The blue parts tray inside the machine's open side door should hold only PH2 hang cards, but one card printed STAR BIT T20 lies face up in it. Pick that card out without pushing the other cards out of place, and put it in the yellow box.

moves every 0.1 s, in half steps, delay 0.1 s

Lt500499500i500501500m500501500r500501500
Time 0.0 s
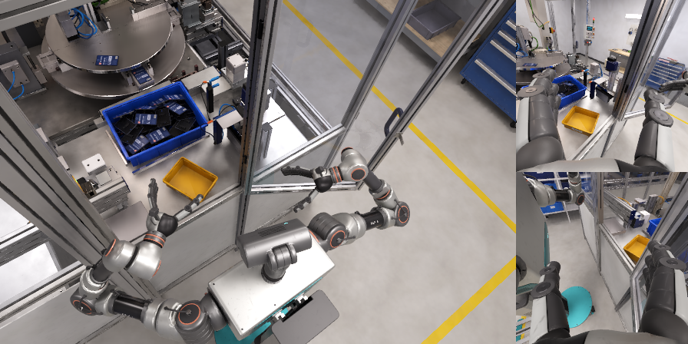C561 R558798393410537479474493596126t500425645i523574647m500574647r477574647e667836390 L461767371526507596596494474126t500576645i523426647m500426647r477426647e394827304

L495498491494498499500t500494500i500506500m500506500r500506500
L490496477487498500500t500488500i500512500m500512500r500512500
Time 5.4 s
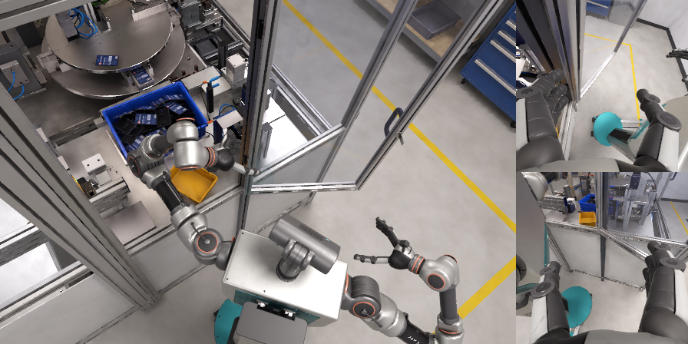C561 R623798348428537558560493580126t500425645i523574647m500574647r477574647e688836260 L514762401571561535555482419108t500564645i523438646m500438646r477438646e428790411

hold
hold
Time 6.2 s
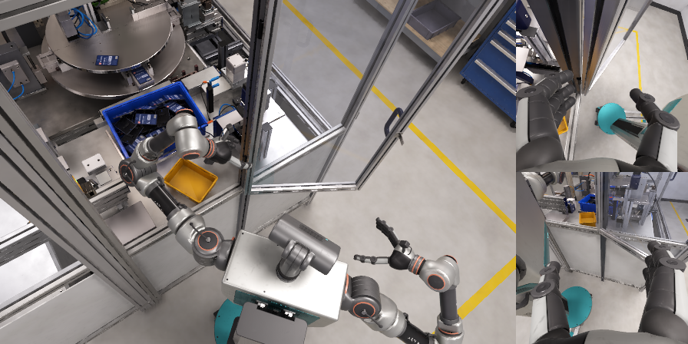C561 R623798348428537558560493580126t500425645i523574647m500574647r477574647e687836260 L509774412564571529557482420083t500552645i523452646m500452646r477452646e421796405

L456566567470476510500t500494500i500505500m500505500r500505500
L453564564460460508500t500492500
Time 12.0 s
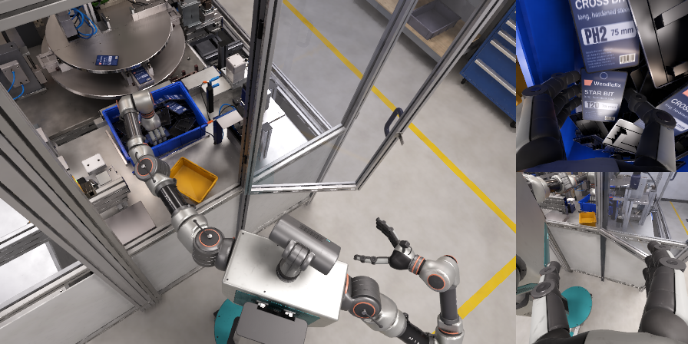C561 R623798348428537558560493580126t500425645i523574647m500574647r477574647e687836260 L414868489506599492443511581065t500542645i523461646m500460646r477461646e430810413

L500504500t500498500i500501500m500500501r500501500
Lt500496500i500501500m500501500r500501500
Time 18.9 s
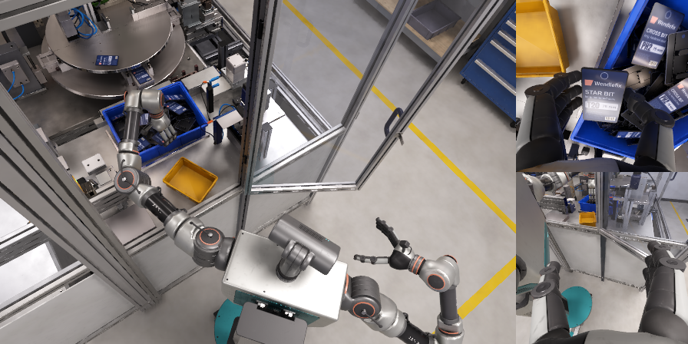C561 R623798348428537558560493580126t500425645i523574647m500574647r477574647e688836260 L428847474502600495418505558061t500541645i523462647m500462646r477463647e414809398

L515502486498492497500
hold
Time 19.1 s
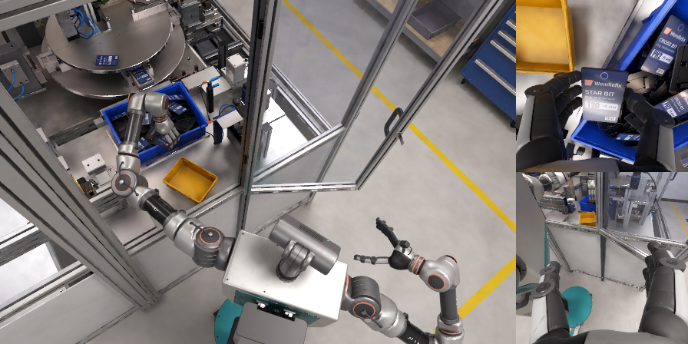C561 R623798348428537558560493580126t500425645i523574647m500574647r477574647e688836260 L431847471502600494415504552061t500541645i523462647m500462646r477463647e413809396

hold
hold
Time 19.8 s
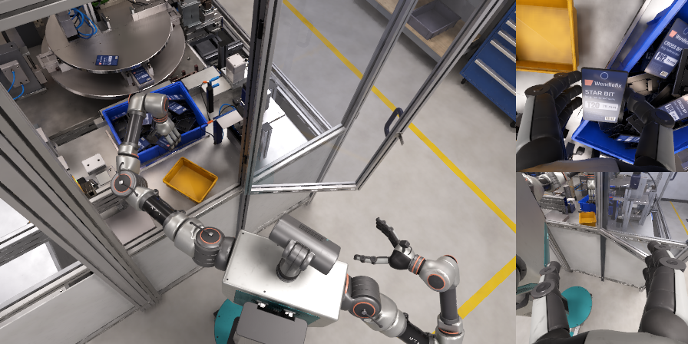C561 R623798348428537558560493580126t500425645i523574647m500574647r477574647e688836259 L432848471503600494414506551061t500541645i523462647m500462646r477463647e413809395

B476471500
B470462500
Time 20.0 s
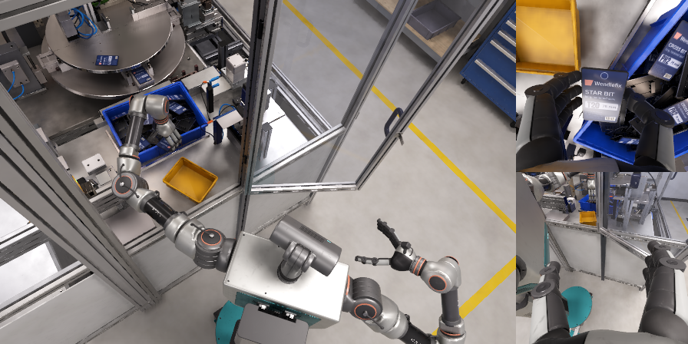C561 R625798345428538558560493580126t500425645i523574647m500574647r477574647e690836256 L433849468504600493414507551061t500541645i523462647m500462646r477463647e416809391

B466456500
L503496498501500502500 B464455500
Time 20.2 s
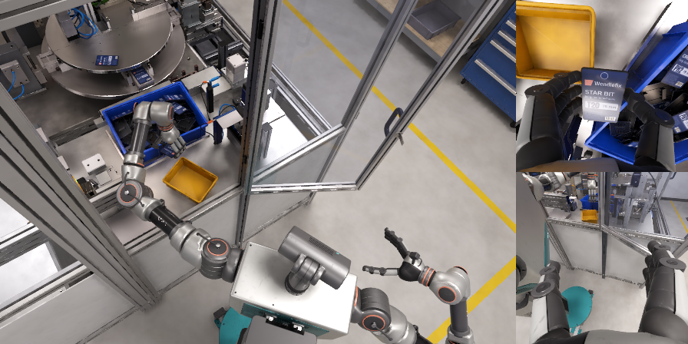C561 R631798336428537558560493580126t500425645i523574647m500574647r477574647e696836247 L440848458503600494414506551061t500541645i523462647m500462646r477463647e421809383

B465457499
L497504502 B469461499
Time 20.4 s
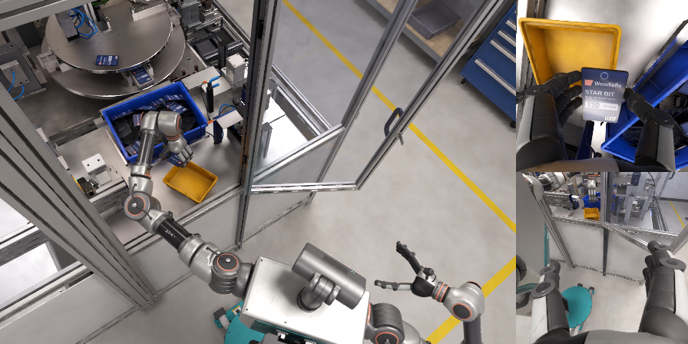C561 R640798324428537558560493580126t500425645i523574647m500574647r477574647e704836237 L448847447503600494414505551061t500541645i523462647m500462646r477463647e429809372

B476468500
B483479500
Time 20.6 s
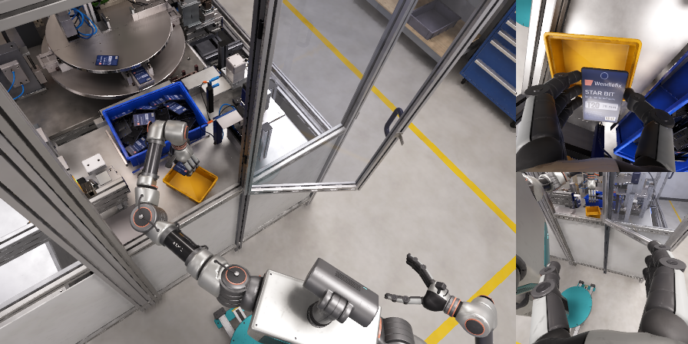C561 R646798314428537558560493579126t500425645i523574647m500574647r477574647e710836227 L455847438503600494414505551061t500541645i523462647m500462646r477463647e436809363

B492491500
hold
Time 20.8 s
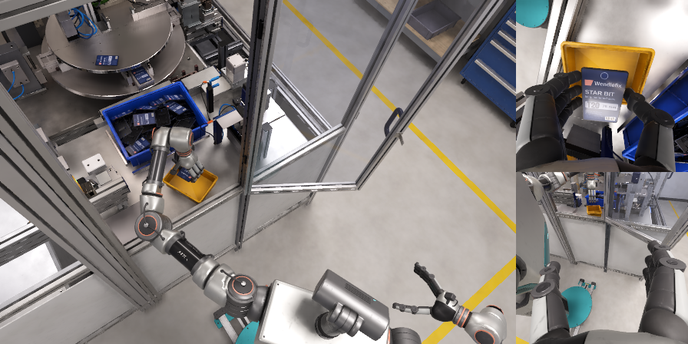C561 R651798308428537558560493579126t500425645i523574647m500574647r477574647e714836221 L459847432502600495414505551061t500541645i523462647m500462646r477463647e439809357

hold
hold
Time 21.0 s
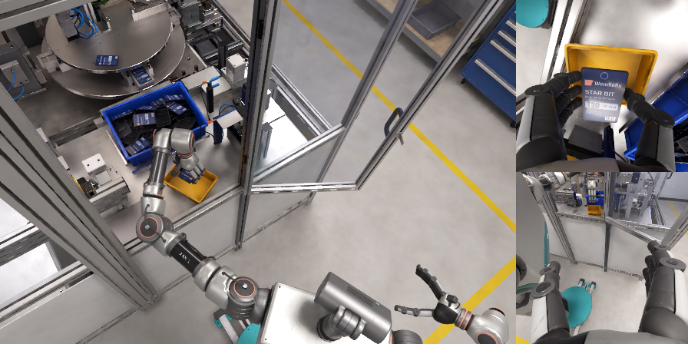C561 R651798308428537558560493579126t500425645i523574647m500574647r477574647e714836221 L459847432503600494414505551061t500541645i523462647m500462646r477463647e440809357

hold
hold
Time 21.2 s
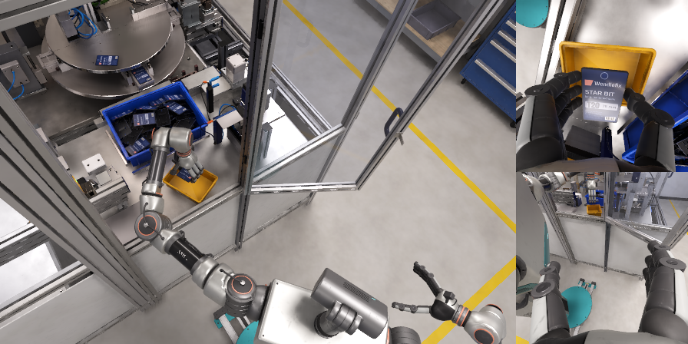C561 R649798310428538558560493580126t500425645i523574647m500574647r477574647e714836221 L458848433503600494414506551061t500541645i523462647m500462646r477463647e440809357

hold
hold
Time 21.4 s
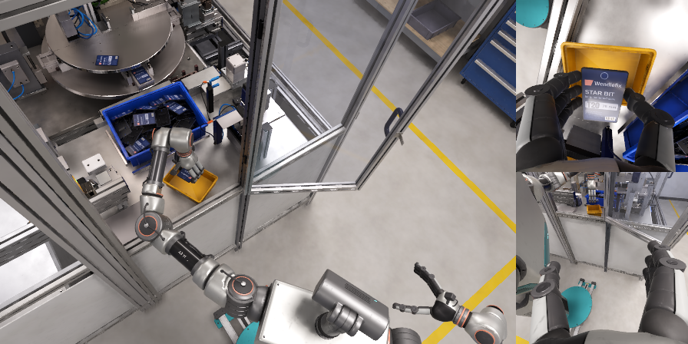C561 R650798309428537558560493579126t500425645i523574647m500574647r477574647e714836221 L459847432503600494414505551061t500541645i523462647m500462646r477463647e440809357

hold
hold
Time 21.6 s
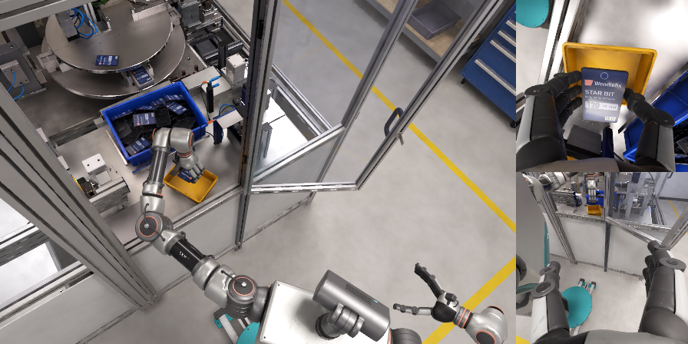C561 R650798309428537558560493579126t500425645i523574647m500574647r477574647e714836221 L459848432503600494414505551061t500541645i523462647m500462646r477463647e440809357

L499520498
L497542500
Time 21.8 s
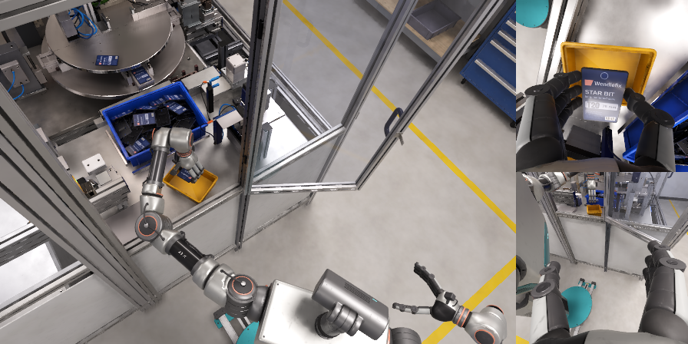C561 R650798309428537558560493579126t500425645i523574647m500574647r477574647e714836221 L458848433503600494414506551061t500541645i523462647m500462646r477463647e440809357

L494560502502500499500
L494572502
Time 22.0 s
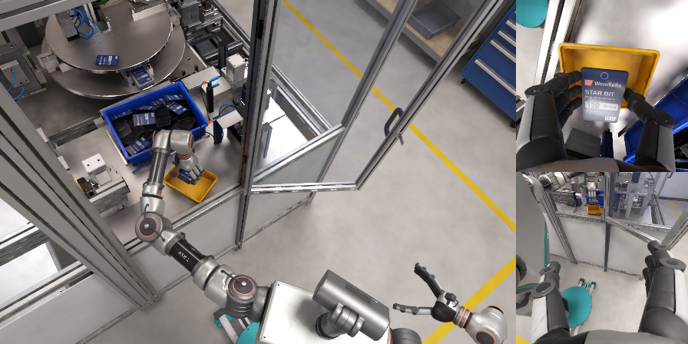C561 R650798309428537558560493579126t500425645i523574647m500574647r477574647e714836221 L458852432503600494414505551061t500541645i523462647m500462646r477463647e439811356

L496574501
L498570501502500499500
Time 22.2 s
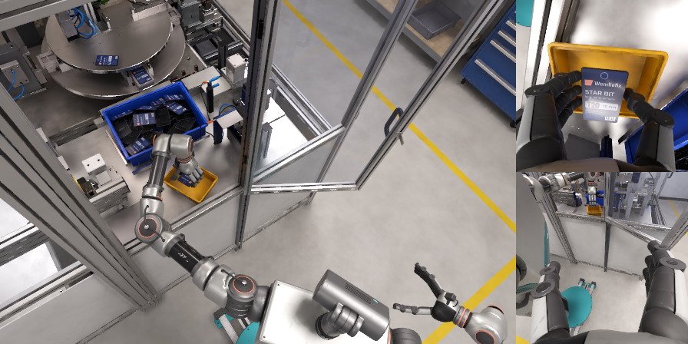C561 R650798309428537558560493579126t500425645i523574647m500574647r477574647e714836221 L458860433503600494414506551061t500541645i523462647m500462646r477463647e439812355

L500560500
L500548500
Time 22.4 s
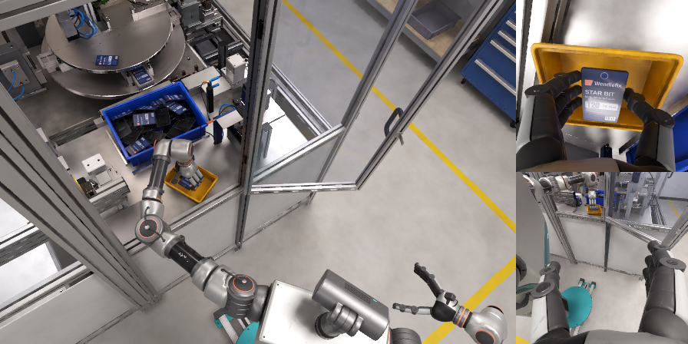C561 R650798309428537558560493579126t500425645i523574647m500574647r477574647e714836221 L457868433504600495414506551061t500541645i523462647m500462646r477463647e439815355

L500534500
L500524500
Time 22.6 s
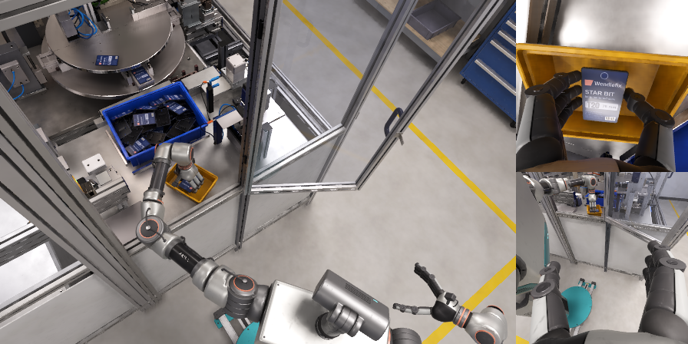C561 R650798309428537558560493579126t500425645i523574647m500574647r477574647e714836221 L457874433504600495414506551061t500541645i523462647m500462646r477463647e439816354

L500518500
L500516500
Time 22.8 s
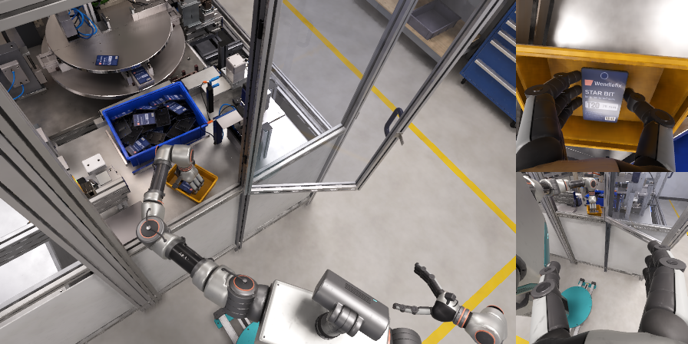C561 R650798309428537558560493579126t500425645i523574647m500574647r477574647e714836221 L457877433504600495414506551061t500541645i523462647m500462646r477463647e439817354

hold
L500506500
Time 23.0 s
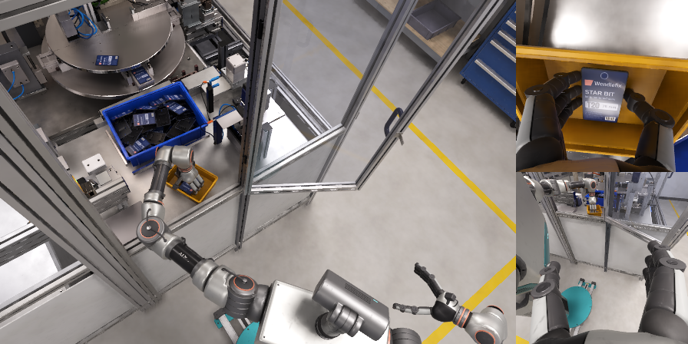C561 R650798309428537558560493579126t500425645i523574647m500574647r477574647e714836221 L457878433504600495414506551061t500541645i523462647m500462646r477463647e439817354

hold
L500506500
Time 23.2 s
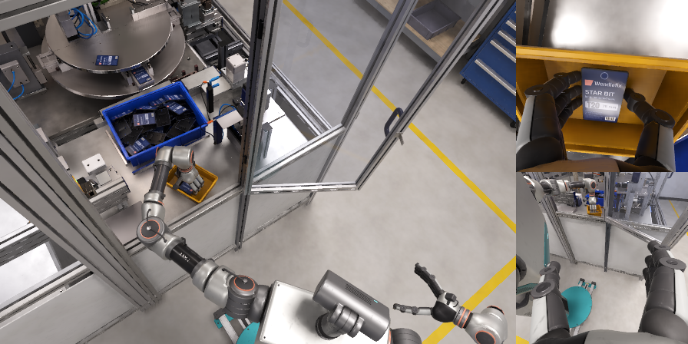C561 R650798309428537558560493579126t500425645i523574647m500574647r477574647e714836221 L457878433503600496414505551061t500541645i523462647m500462646r477463647e439817354

Lt500497500i500502500m500501500r500501500
Lt500499500i500501500
Lt500501500i500499500m500499500r500499500
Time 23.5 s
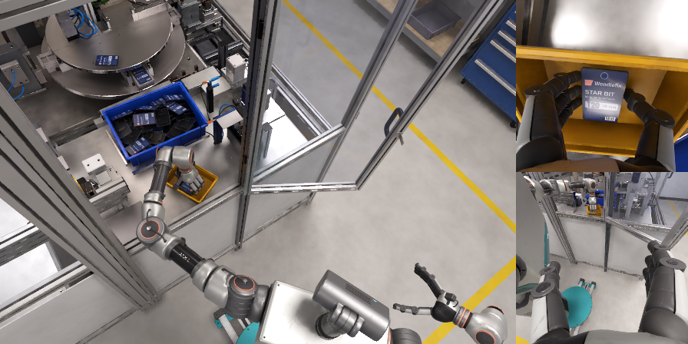C561 R650798309428537558560493579126t500425645i523574647m500574647r477574647e714836221 L458878433503600496414505551062t500541645i523462647m500462646r477462647e439817354

Lt500501500i500498500m500498500r500499500
Lt500502500i500498500m500497500r500498500
Lt500503500i500497500m500497500r500497500
Lt500504500
